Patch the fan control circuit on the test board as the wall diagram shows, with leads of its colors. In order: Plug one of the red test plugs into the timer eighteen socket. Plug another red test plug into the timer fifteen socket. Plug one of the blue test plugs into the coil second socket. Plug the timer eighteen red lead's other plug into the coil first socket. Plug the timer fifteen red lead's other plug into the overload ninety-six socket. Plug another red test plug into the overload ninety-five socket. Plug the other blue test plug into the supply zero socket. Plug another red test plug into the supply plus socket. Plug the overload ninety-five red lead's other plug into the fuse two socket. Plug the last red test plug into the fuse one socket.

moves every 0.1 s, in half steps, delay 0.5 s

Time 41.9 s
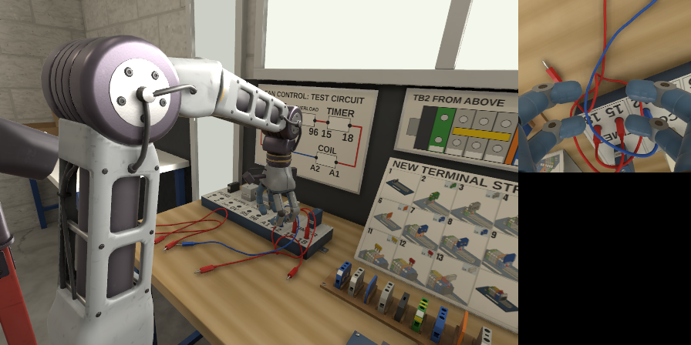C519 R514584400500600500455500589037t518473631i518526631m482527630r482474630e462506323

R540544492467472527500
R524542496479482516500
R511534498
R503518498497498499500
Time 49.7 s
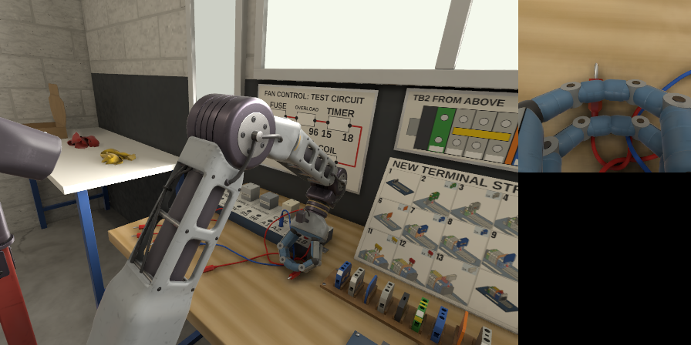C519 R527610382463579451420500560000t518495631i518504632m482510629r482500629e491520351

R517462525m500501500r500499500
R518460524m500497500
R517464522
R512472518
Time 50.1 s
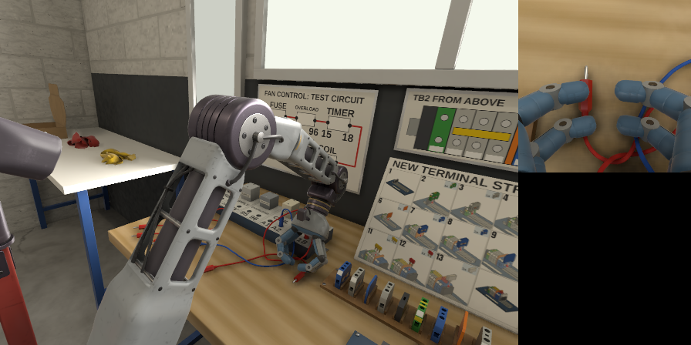C519 R528608384463579451420500560028t518477631i518520630m482522630r482479630e492520352

R508482512
hold
R501498502
hold
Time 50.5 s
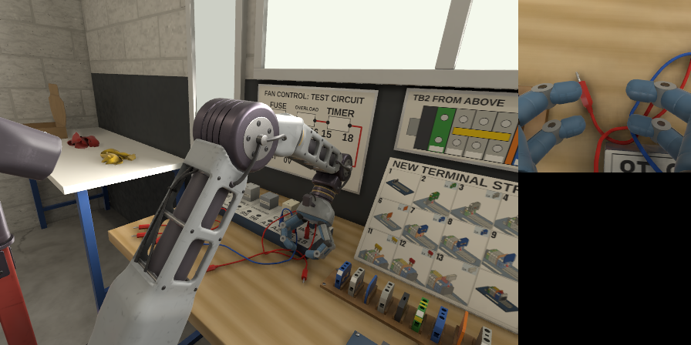C519 R531600388463579451420500560037t518473631i518526631m482528631r482473631e493521353

hold
R500504493502494499500t500501500i500498500m500498500r500502500
R501508487502486499500t500501500i500499500m500499500r500501500
R501512483502480499500t500505498i500491497m500492497r500508497
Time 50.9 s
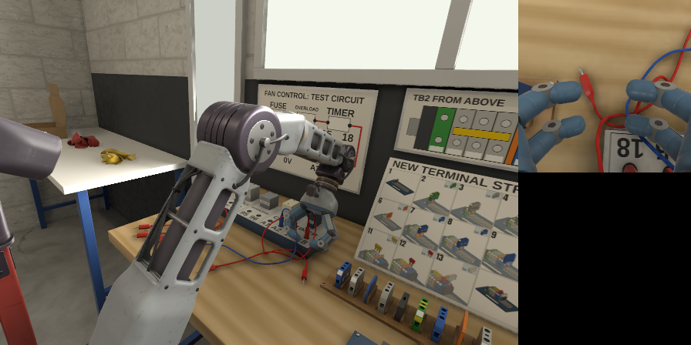C519 R533596391463579451420500560037t518473631i518526631m482527631r482473631e494523355

R501516483503474498500t500501500i500499500m500499500r500501500
R501514480503472498500t500501500i500499500r500501500
R501516483503472498500t500505498i500491497m500491497r500509497
R502522482503472498500t500500501i500500501m500499501r500500501
R501526480503474498500t500501500i500498500m500497500r500503500
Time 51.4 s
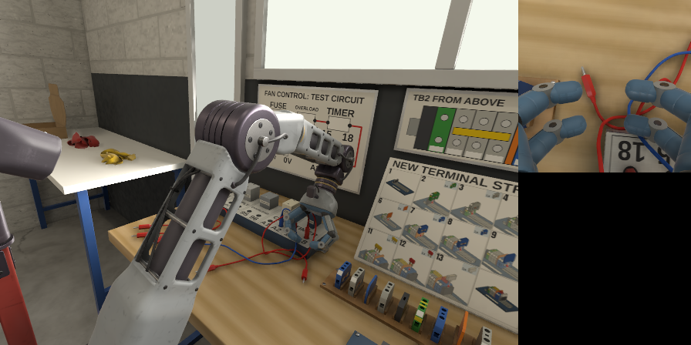C519 R533597390466579450417500556035t518474631i518525631m482526631r482474631e493522354

R499532481502484499500t500499502i500505502m500504502r500496502
R499538484r500497501
R499532488
R501520494
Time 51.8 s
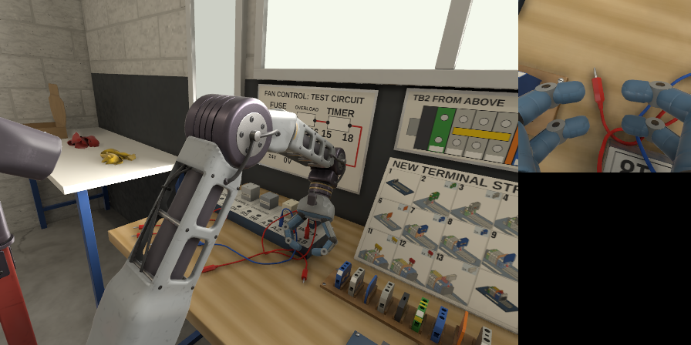C519 R534600386476581446408500540027t518477630i518521630m482522630r482479629e490520352

hold
R500502500
hold
hold
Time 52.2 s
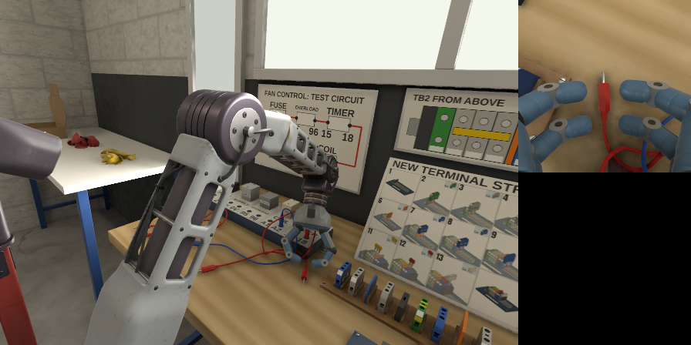C519 R534607382484582445404500528027t518478631i518521630m482521630r482479630e488518351

hold
R498504501t500505499i500497500m500497500r500503500
R498506501t500506499i500495500m500495500r500505500
R498506501t500505500i500495500
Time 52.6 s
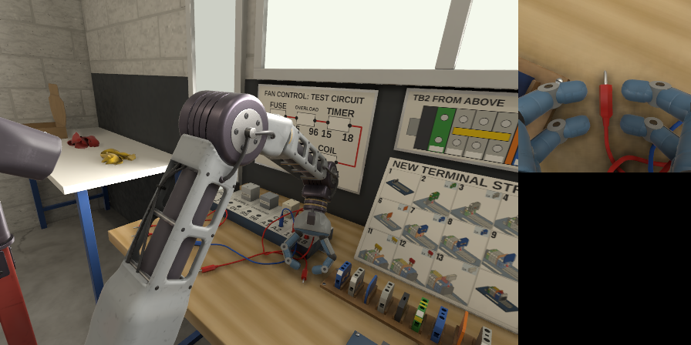C519 R534609381484582445404500528029t518478631i518522631m482522630r482478630e488518351

Ri500495500m500495500r500505500
Rt500502500i500495500m500496500r500505500
Rt500502500i500495500m500496501
Rt500503500i500495500m500496501r500504501
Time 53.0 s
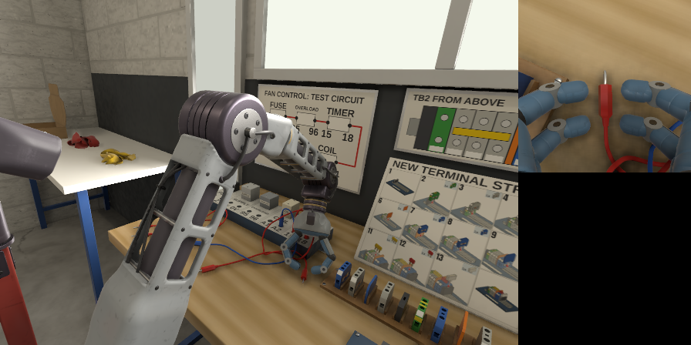C519 R534610381484582445404500528025t518481631i518521631m482521630r482479630e488518351

Rt500503500i500495500m500496501r500504501
Rt500504500i500495500m500496501r500504501
Rt500504500i500495500m500495500r500505500
Rt500504500i500495500m500495500r500505500
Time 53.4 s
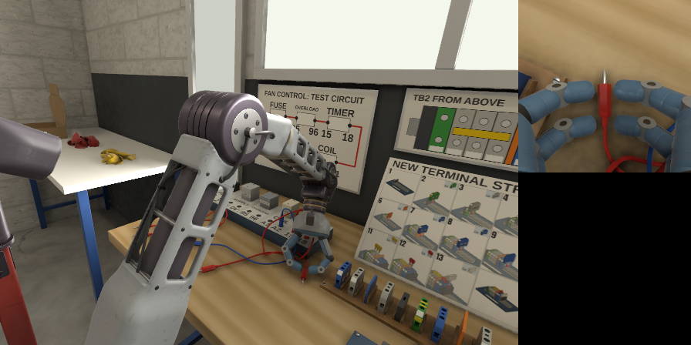C519 R534610381484582445404500528015t518485631i518515631m482516630r482485630e488518351

Rt500504500i500495500m500495500r500505500
Rt500504500i500495500m500501500r500499500
Rt500504500i500495500m500501500r500499500
Rt500505499i500495499
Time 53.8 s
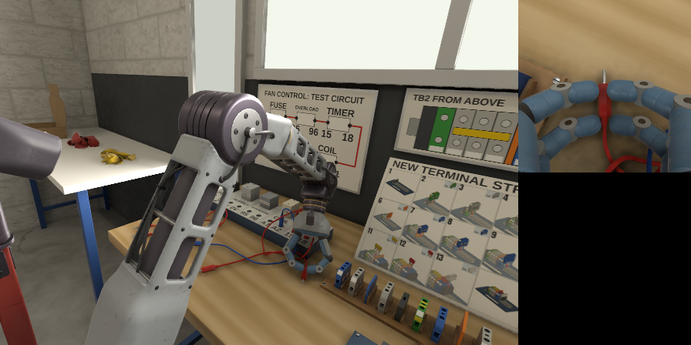C519 R534610381484582445404500528006t518488631i518510631m482512630r482488630e488518351

Rt500506499
Rt500506498i500495498
Rt500502498i500496497r500500501
Rt500507494i500488492m500492496r500508496
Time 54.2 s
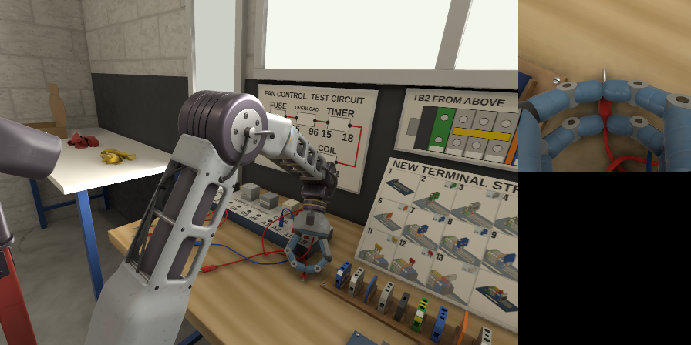C519 R534610381484582445404500528000t518492632i518505632m482510630r482491630e488518351

Rt500514489i500478483m500482489r500518489
Rt500520483i500470473m500474479r500526479
Rt500521482i500469471m500473477r500527477
Rm500473478r500527478
hold
R500500500i500470473
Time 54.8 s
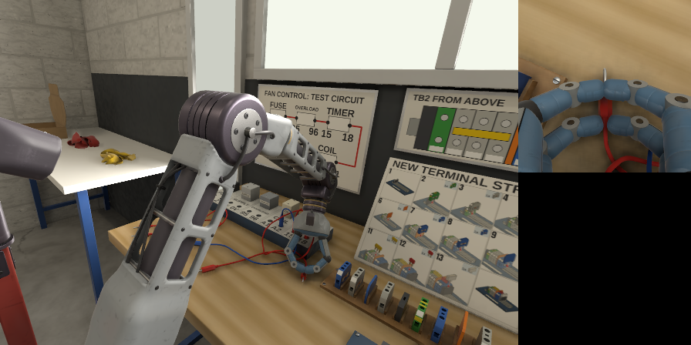C519 R534610381484582445404500528000t518494632i518506633m482510630r482491630e488518351

R494490494
R485476488
R469450479502504499500
R453434476503510498500
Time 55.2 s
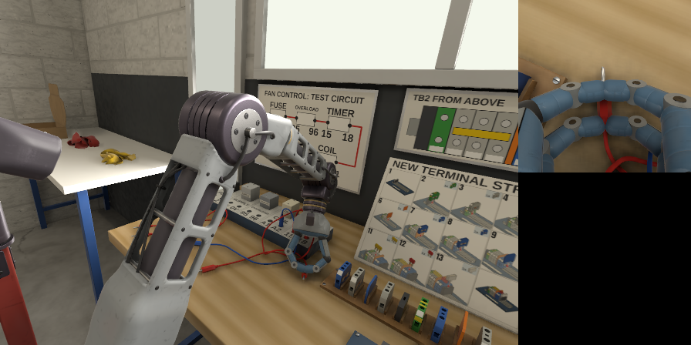C519 R534610381484582445404500528000t518495631i518504631m482508629r482492629e488519351

R441430479514526496500
R435438488525544491500
R436446497531554484500
R438458508531556482500
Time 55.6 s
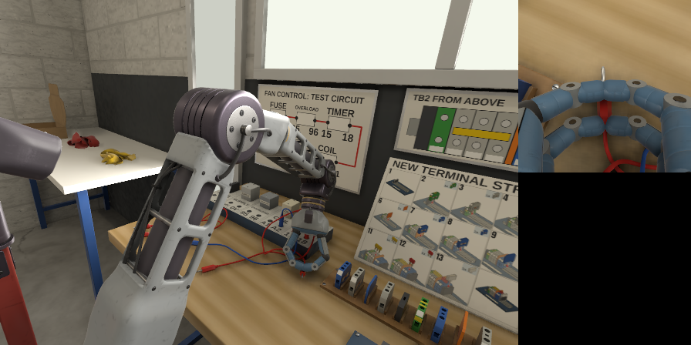C519 R532607380484582445404500528000t518495631i518504631m482508629r482492629e487517350

R443468516529556478500
R447472521528556477500
R450476526527554472500
R455478530525554469500
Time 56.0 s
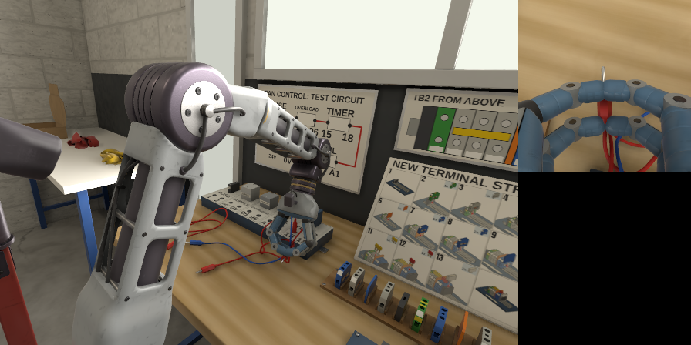C519 R521595377479587456410501545000t518495631i518504631m482508629r482492629e476510337

R458482535520552465500
R463484542519552463500
R466488549517550460500
R471490553513548458500
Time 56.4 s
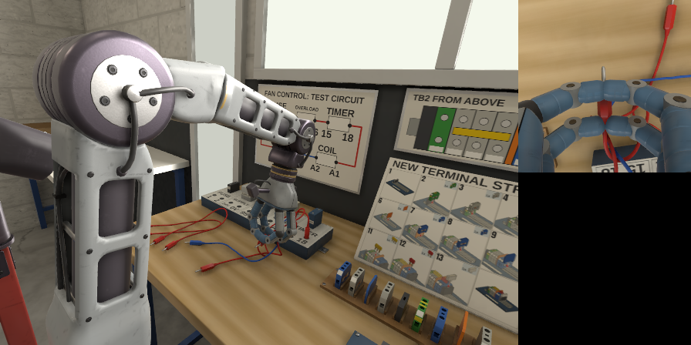C519 R508587381483598487439500579000t518495631i518504631m482508629r482493629e461505320

R475494560509544453500
R482498567506540448500
R492504578506526443500
R504508586503510440500
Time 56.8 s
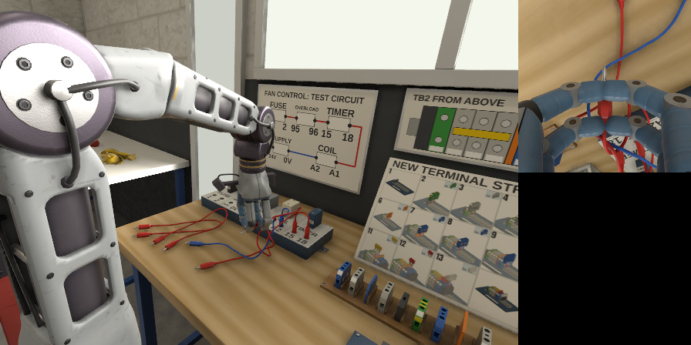C519 R500584389508600503472500596000t518495631i518504631m482508629r482493629e451505307

R523514593502502438500
R539524594501500444500
R552532585502500456500
R555532569502498470500
